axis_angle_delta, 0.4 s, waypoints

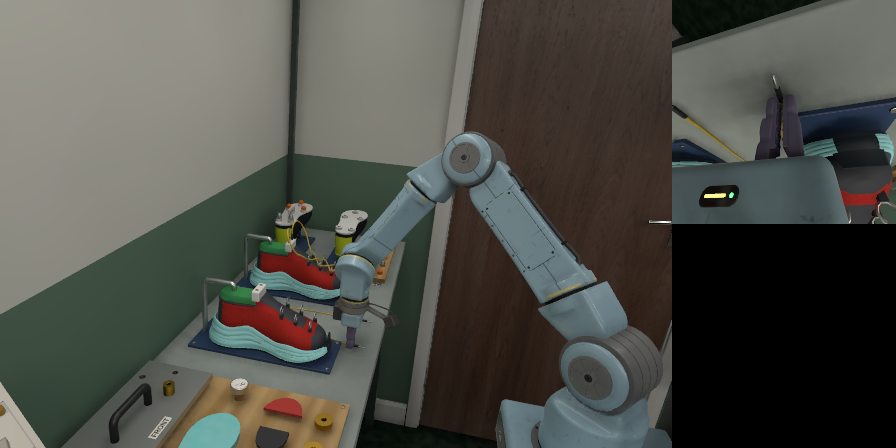R 505 -218 12, 0 -1 -100, 2 100 -1, 4. Camera 367 722 630, 19 -92 -33, -97 -22 7

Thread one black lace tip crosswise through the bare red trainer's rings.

position: 0.2 0.1 2.2; rotation: -0.04 0.02 -1.00 17.2; gripper: 0.0
